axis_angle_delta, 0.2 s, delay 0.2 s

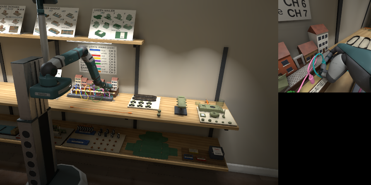R 297 654 70, -27 63 -73, 90 43 4, 2, tips 18 35 107, 18 58 108, 7 46 62. Base. Camera 903 -1371 822, -13 93 -35, 99 15 4

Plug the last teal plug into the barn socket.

position: -0.1 0.1 -0.5; rotation: -0.79 -0.36 0.49 2.6; gripper: 0.0; thumb: 0.1 0.9 -0.5; index: 0.1 -0.8 -0.4; middle: 0.0 0.0 0.0
base: 0.0 0.0 0.0
